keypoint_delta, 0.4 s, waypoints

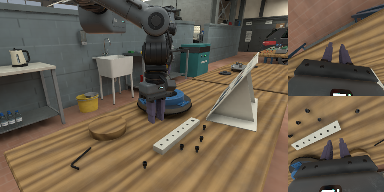R 34 251 498, 0 100 0, -84 1 -54, 25. L 152 241 1168, -1 100 0, 99 1 16, 25. Base. Camera 1218, -1 33 94, 100 2 0

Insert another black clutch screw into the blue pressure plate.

R478522437507500481494500518 L500500500 B500500500
